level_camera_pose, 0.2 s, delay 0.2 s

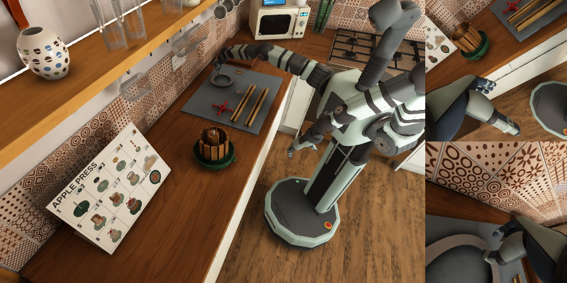R 27 888 1423, 1 100 0, -34 0 94, 21, tips 13 16 104, 13 63 105, 5 36 62, -9 34 55. L 375 781 636, 39 92 8, 91 -37 -17, 81, tips 13 10 103, 18 -89 104, 3 -89 105, -11 -90 102. Base. Camera 941, -1 75 66, 100 1 0
R507722606501600500466500594021t500500500i500500500m500500500r500500500 L594695409539592508591463483081t500500500i500500500m500500500r500500500 B500500500

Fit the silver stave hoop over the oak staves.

R507725606t500499500i500499500
